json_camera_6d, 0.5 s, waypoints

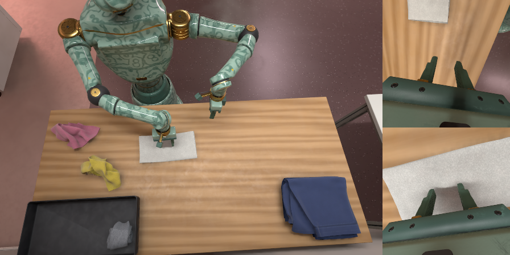R -126 88 1110, 4 59 81, -99 11 -3, 48. L 100 -73 1043, -9 53 85, 1 -85 53, 39. Base. Camera 1108, 0 -36 -93
{"right": {"position": [-0.126, 0.088, 1.110], "rotation": [0.106, 0.801, -0.589, -0.994, 0.107, -0.033], "gripper": 0.048}, "left": {"position": [0.100, -0.073, 1.043], "rotation": [-0.996, -0.054, -0.072, 0.008, -0.849, 0.528], "gripper": 0.039}, "base": [0.000, 0.000, 0.000]}

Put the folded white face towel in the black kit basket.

{"right": {"position": [-0.125, 0.099, 1.130], "rotation": [0.106, 0.800, -0.591, -0.994, 0.108, -0.032], "gripper": 0.048}, "left": {"position": [0.100, -0.073, 1.043], "rotation": [-0.996, -0.054, -0.072, 0.008, -0.849, 0.529], "gripper": 0.039}, "base": [0.000, 0.000, 0.000]}
